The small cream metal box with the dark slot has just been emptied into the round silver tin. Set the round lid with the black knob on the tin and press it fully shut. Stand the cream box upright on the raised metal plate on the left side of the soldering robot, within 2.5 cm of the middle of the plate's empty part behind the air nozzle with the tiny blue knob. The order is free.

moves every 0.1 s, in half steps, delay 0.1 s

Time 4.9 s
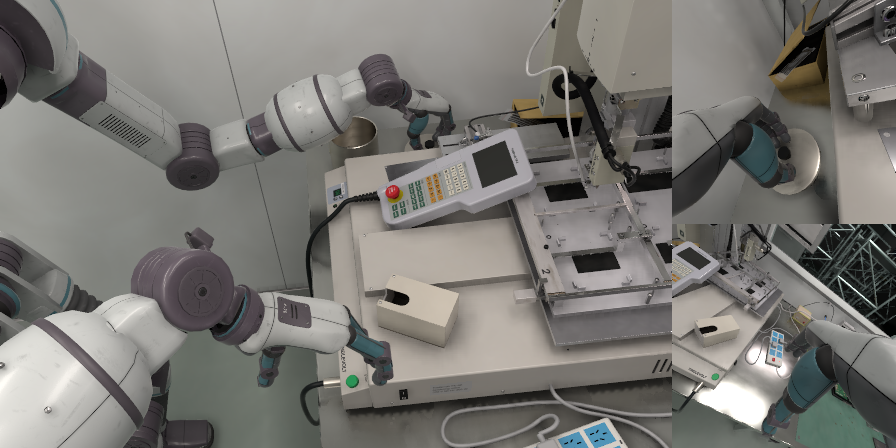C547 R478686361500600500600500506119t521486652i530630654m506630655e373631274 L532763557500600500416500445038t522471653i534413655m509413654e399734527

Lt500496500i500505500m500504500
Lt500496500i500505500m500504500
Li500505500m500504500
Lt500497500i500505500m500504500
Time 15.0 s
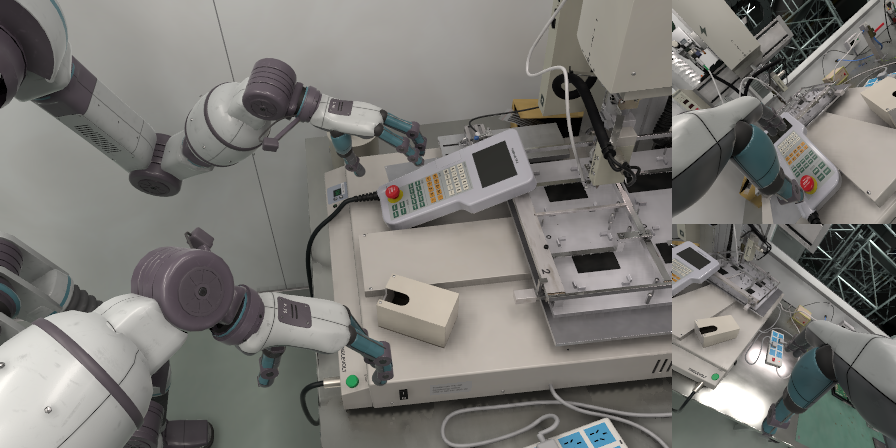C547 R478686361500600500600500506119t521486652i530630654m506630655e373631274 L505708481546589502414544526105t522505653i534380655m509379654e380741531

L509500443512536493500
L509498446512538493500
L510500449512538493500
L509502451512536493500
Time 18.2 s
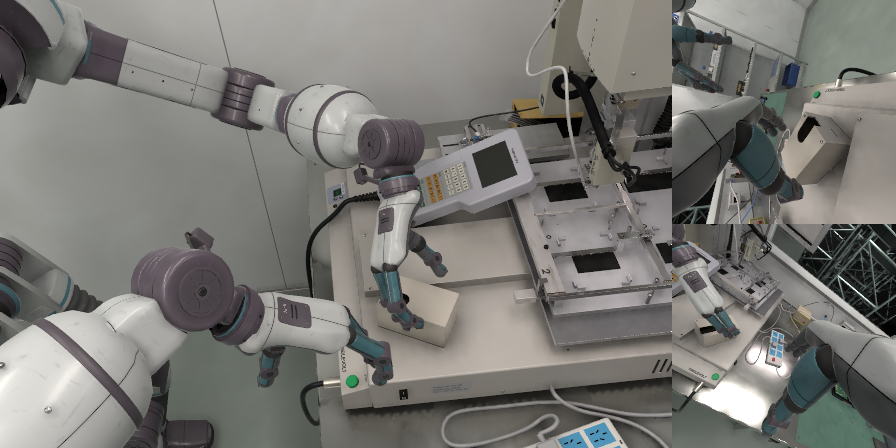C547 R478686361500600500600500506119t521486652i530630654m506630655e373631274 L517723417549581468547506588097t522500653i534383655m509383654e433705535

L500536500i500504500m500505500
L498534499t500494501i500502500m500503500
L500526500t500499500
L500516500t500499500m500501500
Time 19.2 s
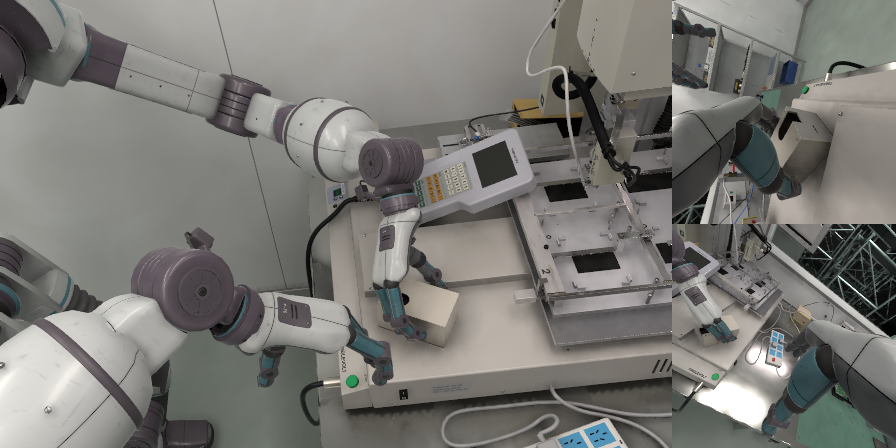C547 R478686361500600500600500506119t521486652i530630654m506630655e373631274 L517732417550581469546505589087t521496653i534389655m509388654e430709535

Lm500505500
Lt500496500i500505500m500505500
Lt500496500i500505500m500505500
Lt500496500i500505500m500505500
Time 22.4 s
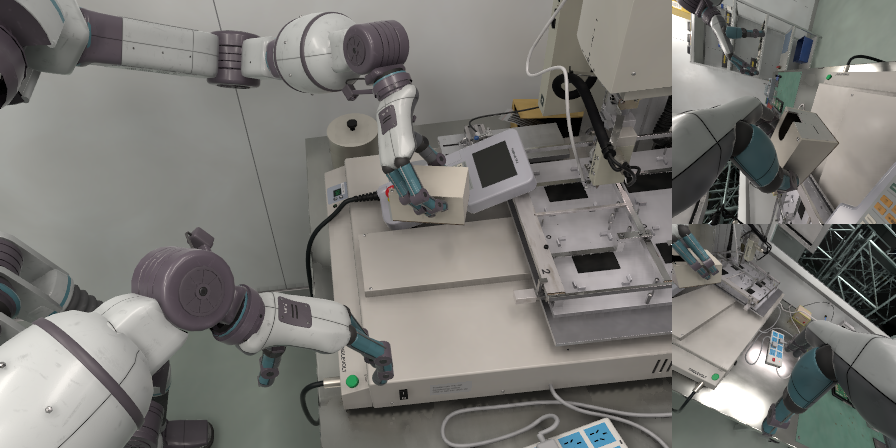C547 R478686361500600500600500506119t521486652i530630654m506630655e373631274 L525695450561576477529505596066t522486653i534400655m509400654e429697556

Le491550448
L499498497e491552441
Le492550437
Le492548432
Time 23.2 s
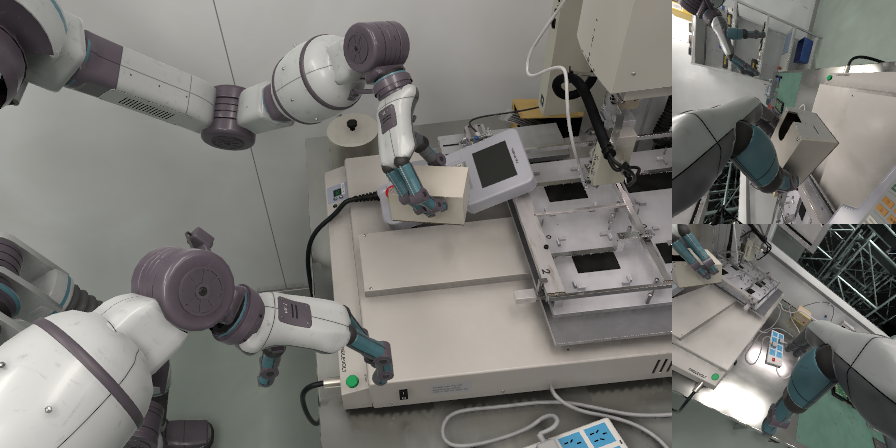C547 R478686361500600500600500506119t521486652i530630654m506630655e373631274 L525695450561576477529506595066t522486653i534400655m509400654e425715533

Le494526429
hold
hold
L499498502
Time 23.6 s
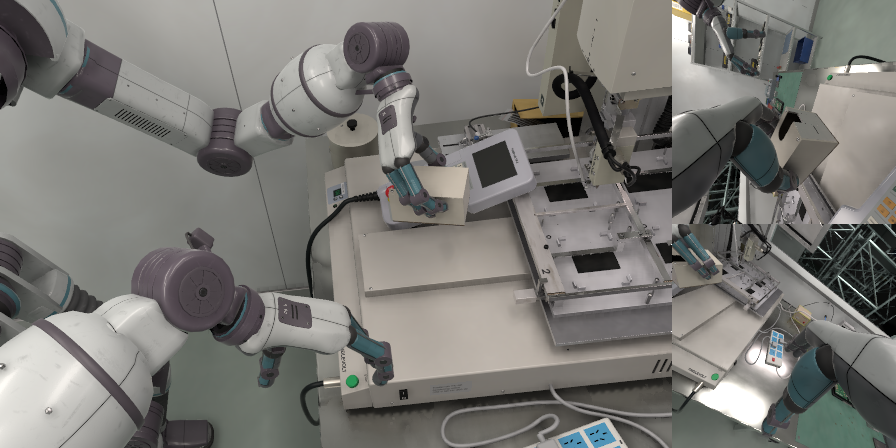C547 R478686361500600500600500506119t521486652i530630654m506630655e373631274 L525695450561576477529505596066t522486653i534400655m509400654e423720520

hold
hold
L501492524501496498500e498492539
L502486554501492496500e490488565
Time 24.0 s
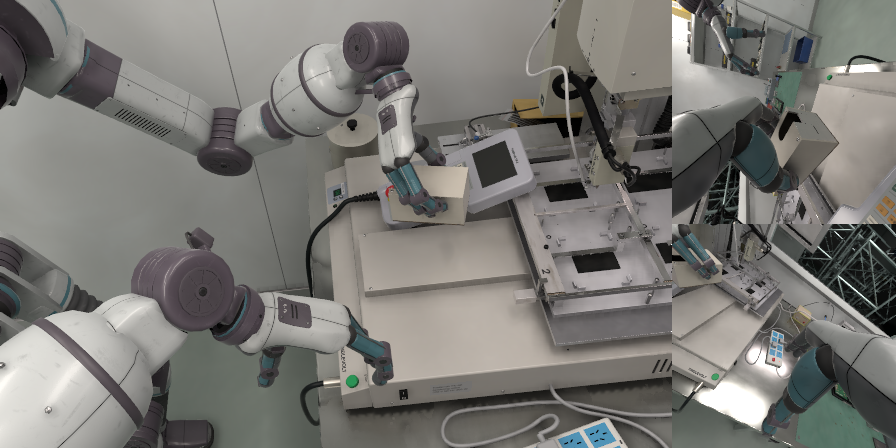C547 R478686361500600500600500506119t521486652i530630654m506630655e373631274 L525695450561576478529505596066t522486653i534400655m509400654e423720520

L504484584499488494500
L503486600498486492500
L502488605499484490500
L504490606499484490500e461510551
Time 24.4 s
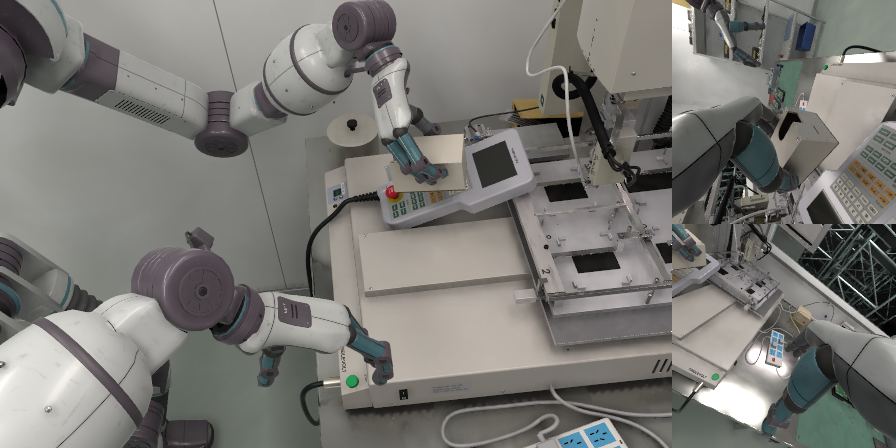C547 R478686362500600500600500506119t521486652i530630654m506630655e373631274 L526691469567572484520504598066t522486653i534400655m509400654e419719533

L504496606499484490500e458510544
L506498607499484490500e458508544
L511496606499484490500e463504541
L520502604499484490500e468504534
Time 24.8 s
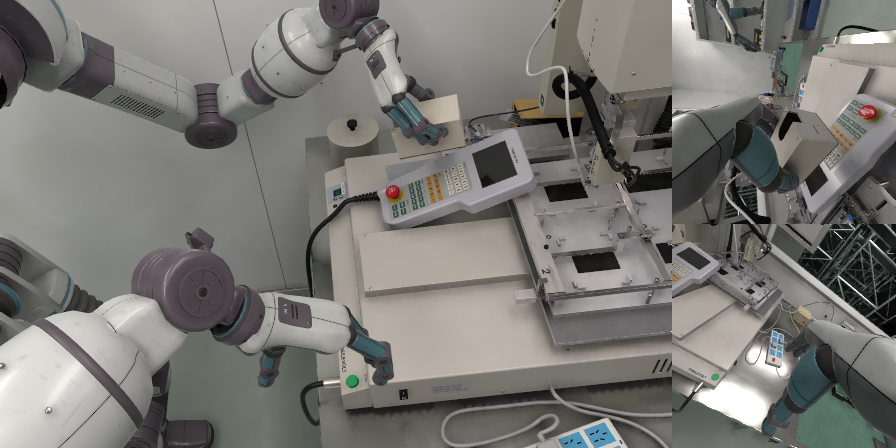C547 R478686362500600500600500506119t521486652i530630654m506630655e373631274 L528690495575566492507504600066t522486653i534400655m509400654e409721546

L538504595498484489500
L553508586499486487500
L563512571499488487500
L566514553498488489500
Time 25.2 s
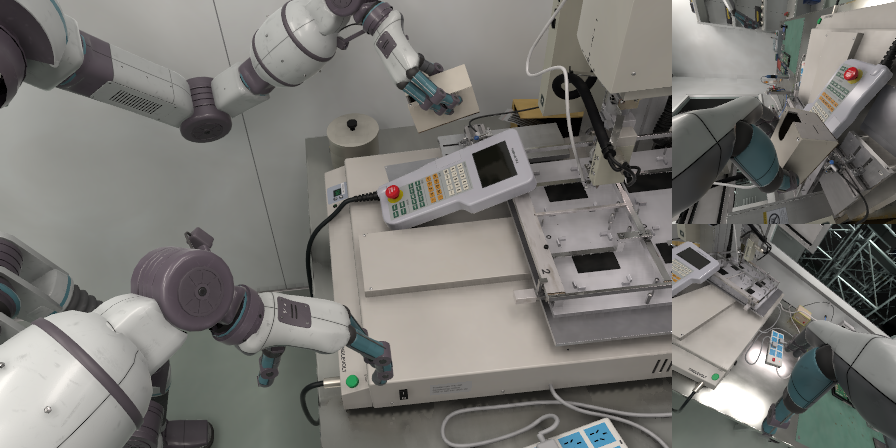C547 R478686361500600500600500506119t521486652i530630654m506630655e373631274 L539692515580559499497506600066t522486653i534400655m509400654e407720550

L553510535498490492500e516498487
L536504519
L517500507501498496500
hold
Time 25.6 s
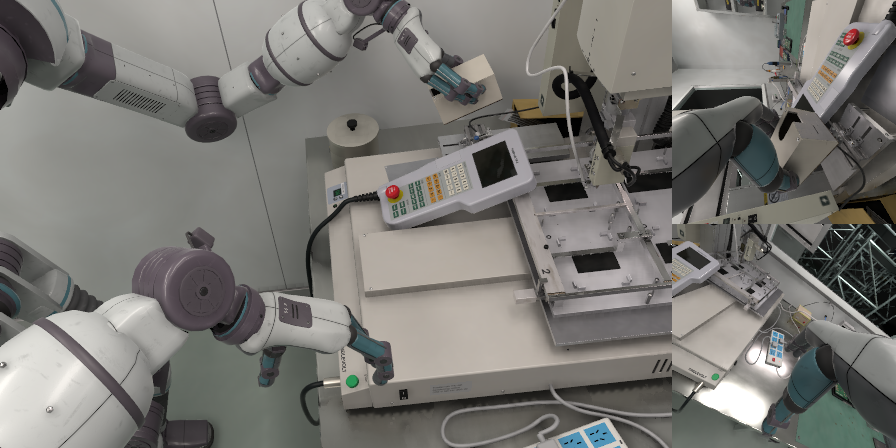C547 R478686362500600500600500506119t521486652i530630654m506630655e374631274 L547693521583556502493507600066t522486653i534400655m509400654e409720549

hold
hold
hold
hold
L525502495503502499500
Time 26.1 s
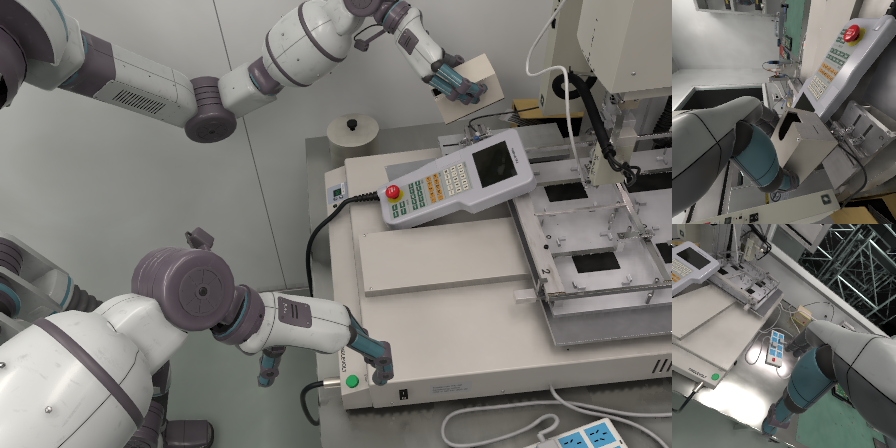C547 R478686361500600500600500506119t521486652i530630654m506630655e373631274 L547693520583555502493507600066t522486653i534400655m509400654e409720548

L552506491504506498500
L570508489504508498500
L577510489505510496500
L576508490506506494500e555468474
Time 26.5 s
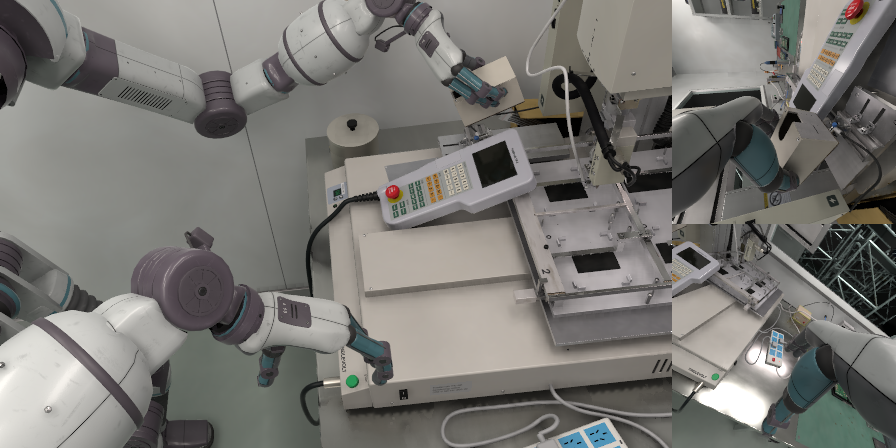C547 R478686362500600500600500506119t521486652i530630654m506630655e374631274 L561695518584554499499504600066t522486653i534400655m509400654e419714546

L568510495503502495500
L560518497502502497500
L552526498502500501500
L536538500500498507500
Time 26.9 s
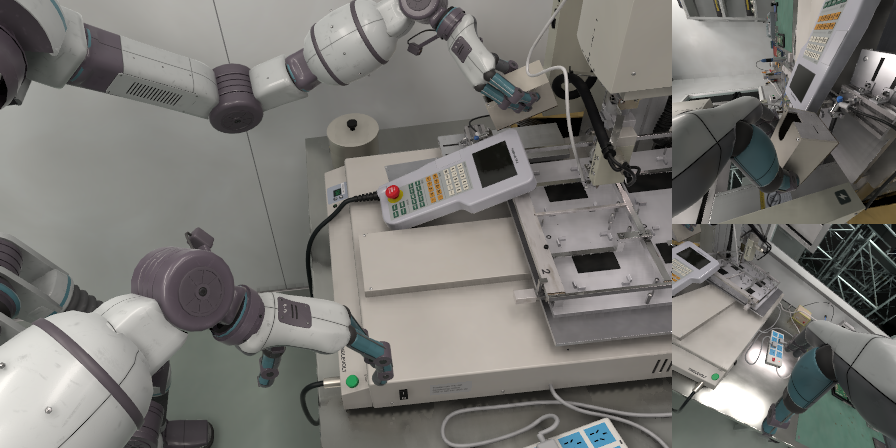C547 R478686361500600500600500506119t521486652i530630654m506630655e373631274 L575700517585552499500502600066t522486653i534400655m509400654e428708541

L521546502500498514500
L513544502499498523500
L513538502498498528500
L513534502498496532500
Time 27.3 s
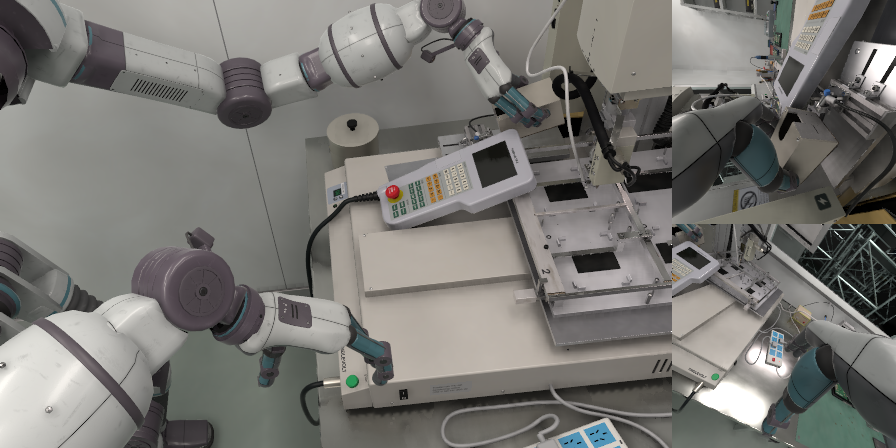C547 R478686361500600500600500506119t521486652i530630654m506630655e373631274 L579709517578563499499503600066t522486653i534400655m509400654e432705539

L514532500498496535500
L513524502499496531500
L509520501499498523500
L503520502500498514500
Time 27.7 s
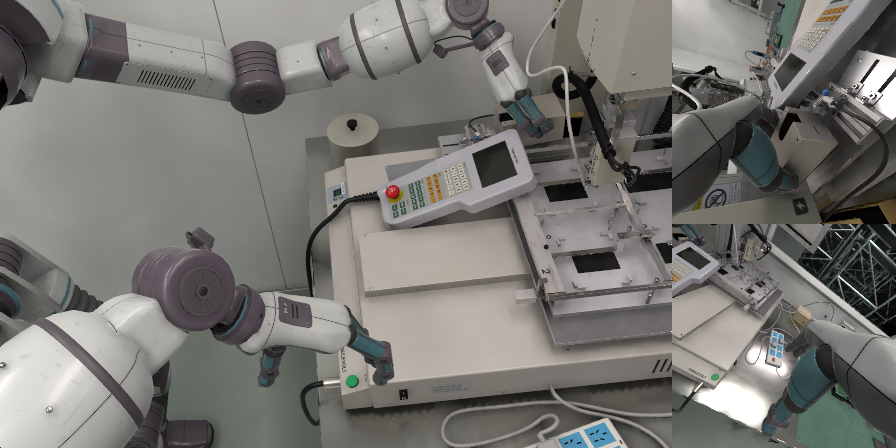C547 R478686361500600500600500506119t521486652i530630654m506630655e373631274 L581717518562579500496504600066t522486653i534400655m509400654e441694537

L502516501
L498516499
L498514499500500500500
hold
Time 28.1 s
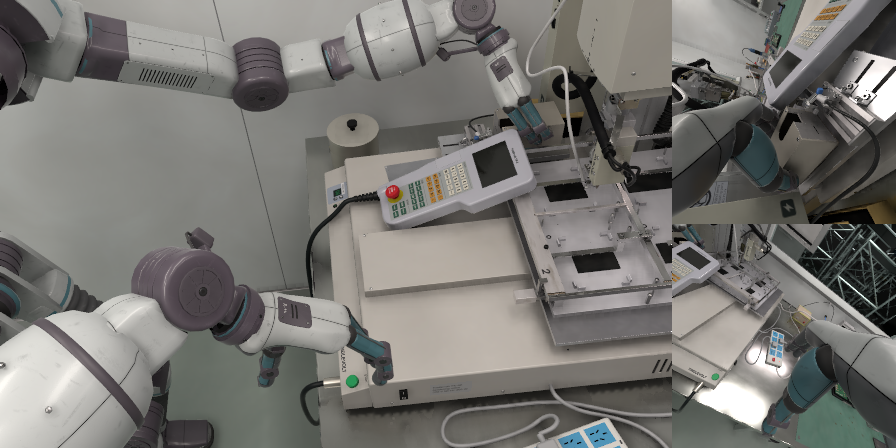C547 R478686361500600500600500506119t521486652i530630654m506630655e373631274 L581721518558581500495503600066t522486653i534400655m509400654e443692536

L500502500
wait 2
Lt501482498i499509499m500509498
Lt500499500i500500501m500501500
Lt500501500i500499500m500499500
hold
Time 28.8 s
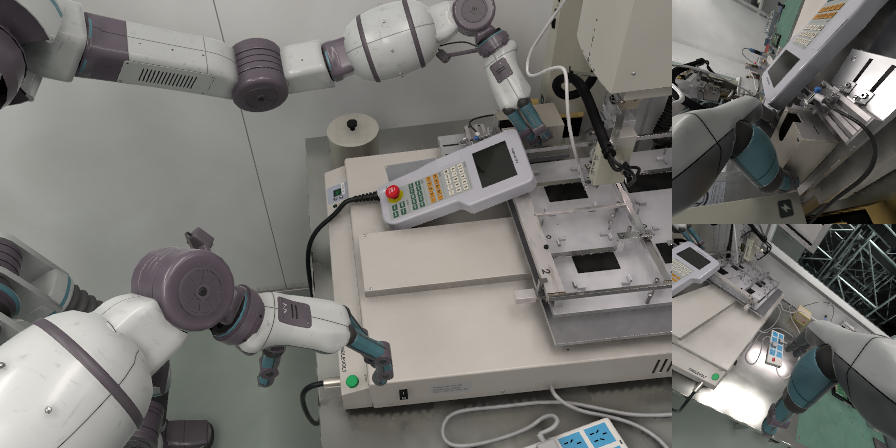C547 R478686361500600500600500506119t521486652i530630654m506630655e373631274 L581721518558581500495504600068t522488653i534399655m509400654e443692536

Lt500499500i500499500m500499500
Lt500499500i500499500m500499500
Lt500504500i500495500m500495500
Lt500507500i500492500m500491500
Lt500509500i500491500m500490500
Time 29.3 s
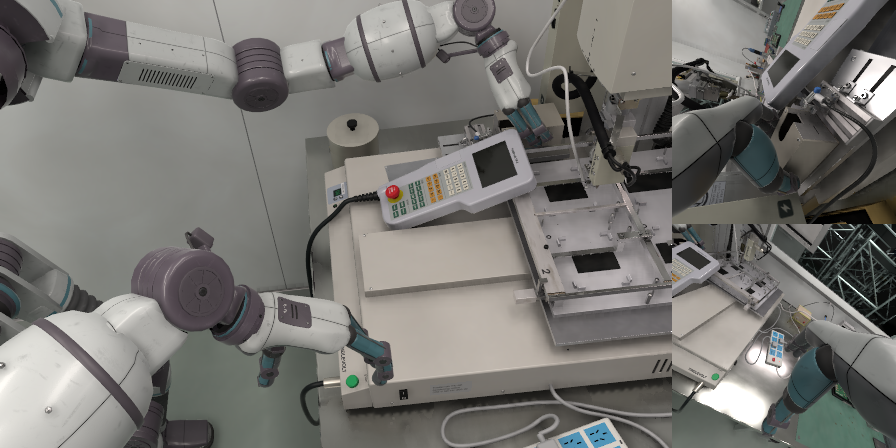C547 R478686361500600500600500506119t521486652i530630654m506630655e373631274 L581721518558581500495503600075t522491653i534395655m509396654e443692536

Lt500505500m500494500
hold
Lt500499500
L500490500
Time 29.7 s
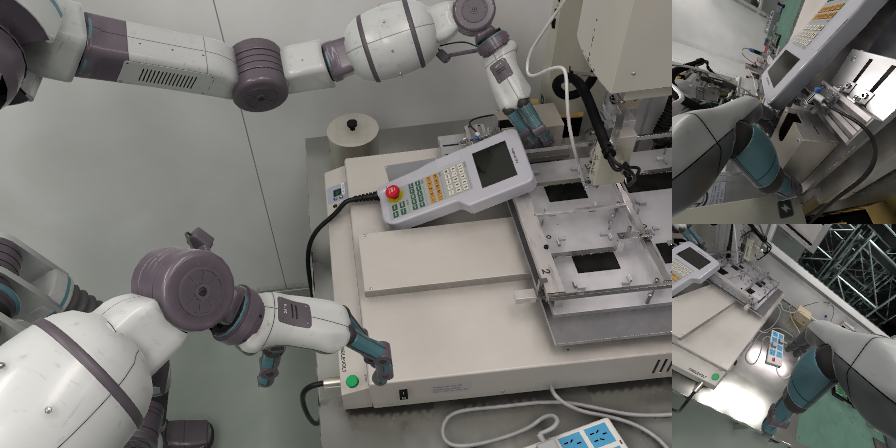C547 R478686361500600500600500506119t521486652i530630654m506630655e373631274 L581721518558581500495503600089t522497653i534388655m509388655e443692536

L500470500
L497454505498500499500
L489450512492498497500
L476458522487496494500
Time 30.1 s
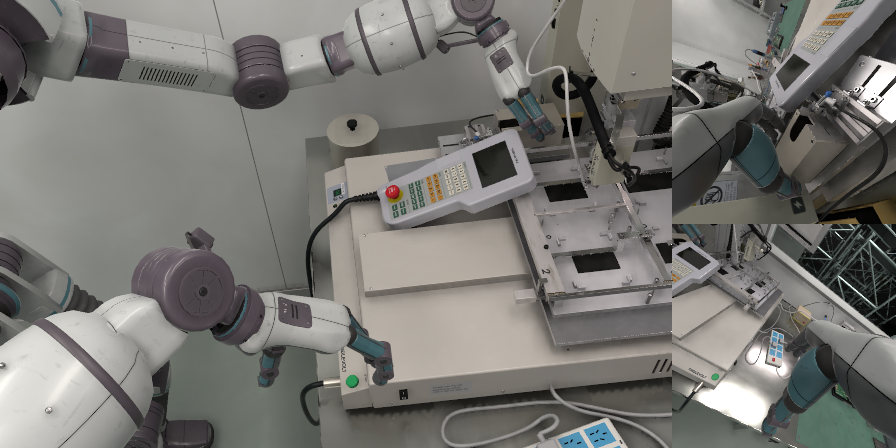C547 R478686361500600500600500506119t521486652i530630654m506630655e373631274 L581714518559581499495505600088t522496653i534388655m509388655e444691537

L462468532481494489500
L446472531482494488500
L431468521493494486500
L423460504502490487500
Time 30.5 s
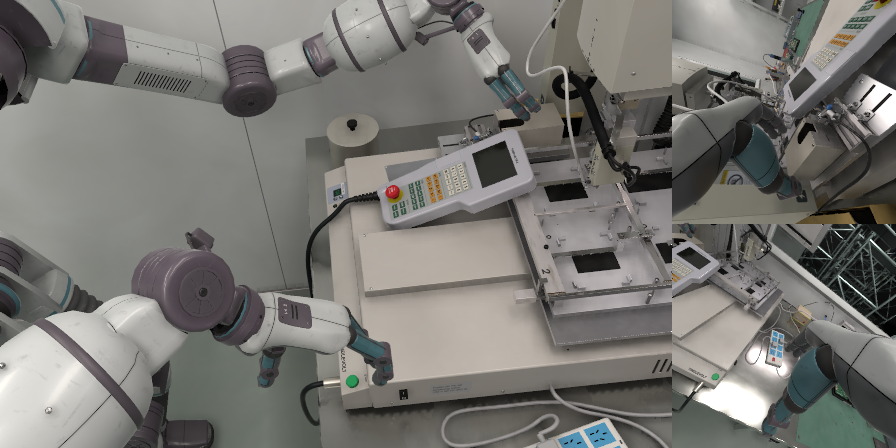C547 R478686362500600500600500506119t521486652i530630654m506630655e373631274 L569705524566575494491516598088t522496653i534388655m509388655e431703544

L422454487506486487500e431562514
L433446470511478491500e447550501
L449444454513470494500e466536490
L463446451513470494500e484522484
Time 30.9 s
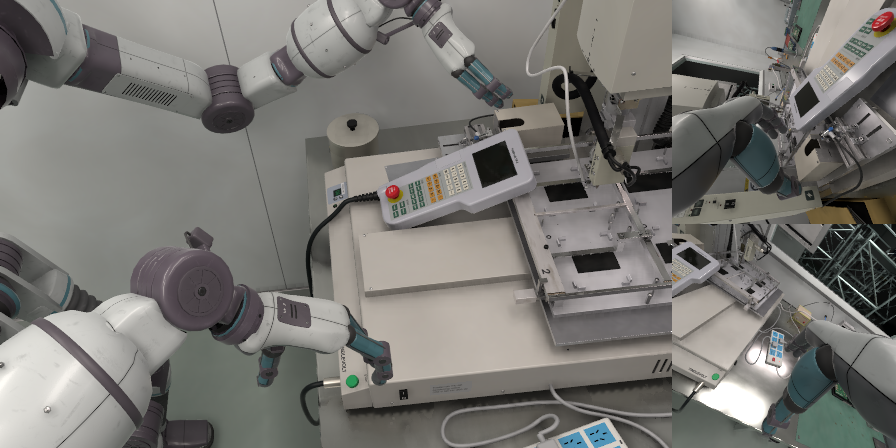C547 R478686362500600500600500506119t521486652i530630654m506630655e373631274 L556695521571570507479511597088t522496653i534388655m509388655e421712546

L473456458511476495500e495514482
L480468472507482497500
L488480482503488499500
L494490491503494499500
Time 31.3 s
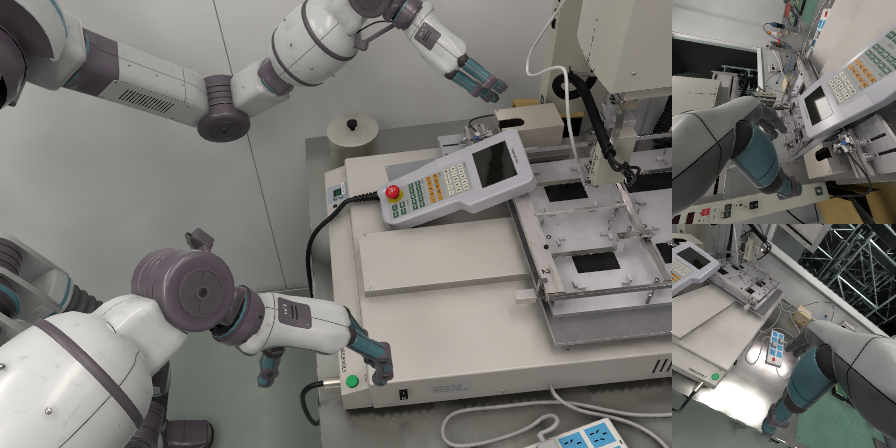C547 R478686361500600500600500506119t521486652i530630654m506630655e374631274 L550687514570567524463505593088t522496653i534388655m509388655e419716543

hold
hold
hold
hold
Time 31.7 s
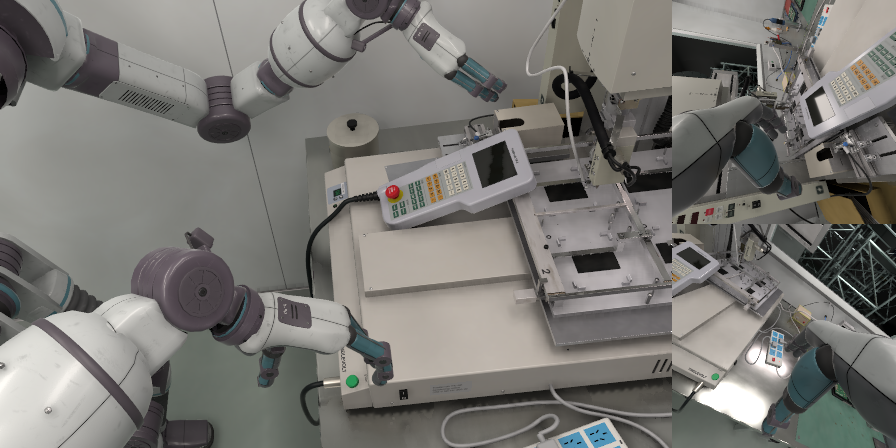C547 R478686361500600500600500506119t521486652i530630654m506630655e373631274 L550686513570567526461504592088t522496653i534388655m509388655e419716542

hold
hold
hold
hold
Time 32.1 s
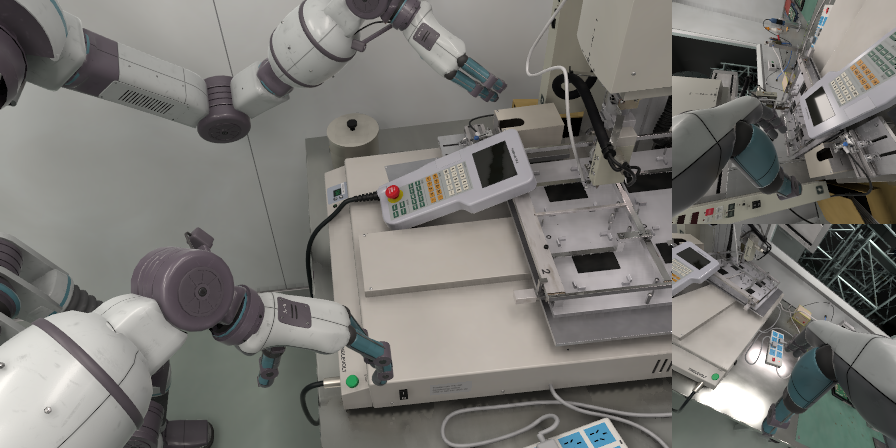C547 R478686361500600500600500506119t521486652i530630654m506630655e373631274 L550686513570567526461504592088t522496653i534388655m509388655e419716542

hold
hold
hold
hold
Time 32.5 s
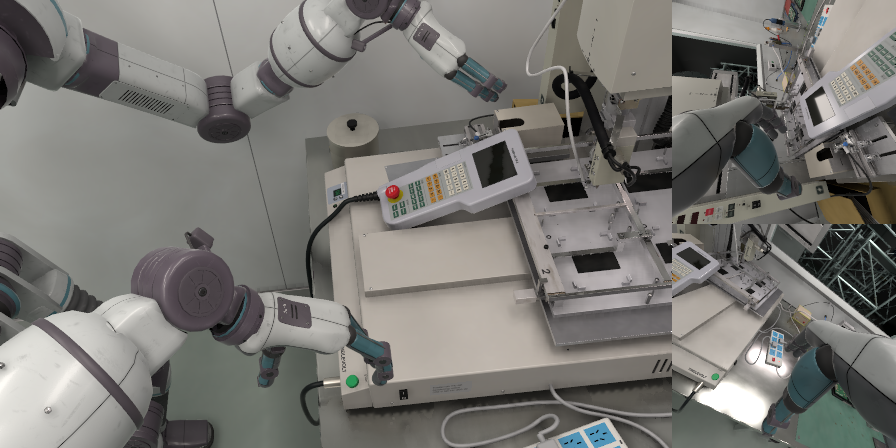C547 R478686361500600500600500506119t521486652i530630654m506630655e373631274 L550686513570567526461504592088t522496653i534388655m509388655e419716542

done
